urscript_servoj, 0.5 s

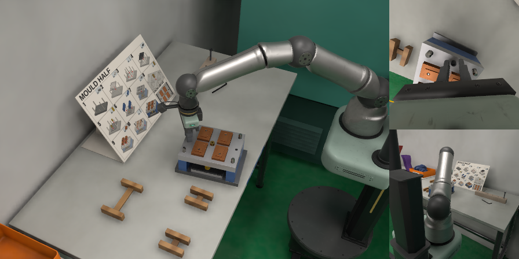R joints -34 51 7 56 -6 73 2, 577 410 977, 0 0 -100, 62 -78 0, 21. Torso joints 509. Base. Camera 140 1263 1991, 30 -63 -72, -90 -43 0
servoj([-0.5924, 0.8968, 0.1303, 0.9699, -0.1088, 1.2785, 0.0301])
rq_move(207)
set_torso([0.509])
set_base([0.000, 0.000, 0.0000])

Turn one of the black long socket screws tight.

servoj([-0.5008, 0.9199, 0.3342, 0.9586, -0.2728, 1.3057, -0.9373])
